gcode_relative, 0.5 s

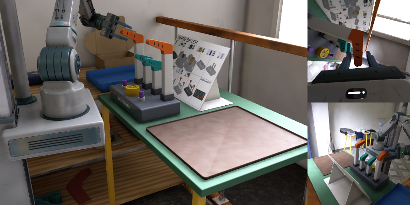R 387 420 315, 68 -68 -28, 43 5 90, 46. Base. Camera 37 -1063 560, 28 89 -36, 95 -31 -2

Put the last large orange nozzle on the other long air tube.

G91 G1 X-4.2 Y-32.1 Z4.8 A-0.5 B-1.1 C-0.8 S89.6
